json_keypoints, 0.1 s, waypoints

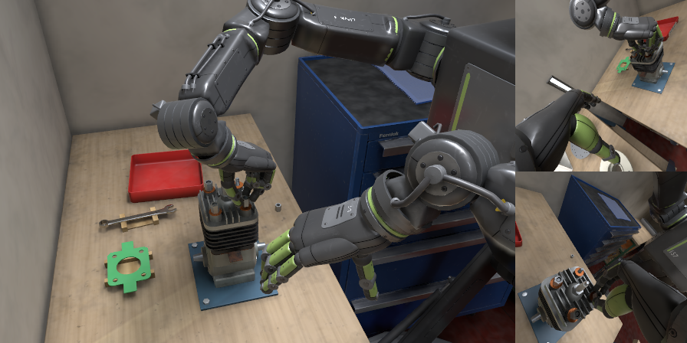R 449 -159 209, -3 -1 -100, -93 -36 3, 10, tips 15 33 124, 24 57 125, 7 59 125, -11 43 56, -22 42 51. L 452 113 276, 0 0 -100, -78 62 0, 96, tips 15 12 123, 21 -106 124, 4 -106 125, -13 -107 122, -28 -104 102. Base. Camera 667 438 706, -31 -76 -57, -93 38 0
{"right": {"points": [452.7, -157.3, 328.7, 462.9, -153.4, 208.2, 434.9, -164.1, 209.3], "thumb": [14.7, 33.2, 124.2], "index": [24.1, 57.3, 124.9], "middle": [6.6, 59.2, 125.2], "ring": [-10.6, 42.7, 55.9], "little": [-21.9, 41.7, 50.9]}, "left": {"points": [452.5, 113.0, 396.5, 407.0, 149.1, 276.5, 497.6, 76.7, 276.4], "thumb": [15.1, 12.0, 123.1], "index": [21.1, -105.7, 124.2], "middle": [4.0, -106.2, 125.3], "ring": [-12.5, -106.9, 121.5], "little": [-28.1, -104.4, 102.2]}, "base": [0.0, 0.0, 0.000]}

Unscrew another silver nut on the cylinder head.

{"right": {"points": [450.6, -158.5, 327.7, 466.9, -155.2, 207.6, 431.6, -161.7, 207.9], "thumb": [14.8, 30.3, 124.3], "index": [24.4, 60.5, 124.9], "middle": [6.3, 61.5, 125.2], "ring": [-10.8, 42.9, 55.6], "little": [-21.2, 40.9, 51.9]}, "left": {"points": [453.7, 112.6, 396.1, 408.1, 148.9, 276.3, 498.7, 76.5, 276.0]}, "base": [0.2, 0.1, 0.001]}
